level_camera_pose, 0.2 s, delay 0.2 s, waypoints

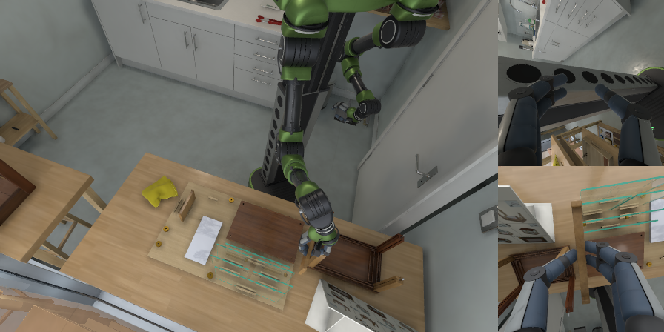R 262 884 245, -14 97 -18, -92 -5 39, 6, tips 0 -11 144, 12 11 146, -12 11 147. L 554 1016 1055, -48 50 72, 45 84 -28, 41, tips 0 30 146, 12 -29 146, -12 -29 147. Base. Camera 2038, 5 83 55, 100 -6 0
R566721311486597482408495539006t500500500i500500500m500500500 L639754514452550572545584472041t500500500i500500500m500500500 B500500500

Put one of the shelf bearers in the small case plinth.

R598731316485597483408493540000t500524487i500480490m500478489 L638754514452550572545584472041
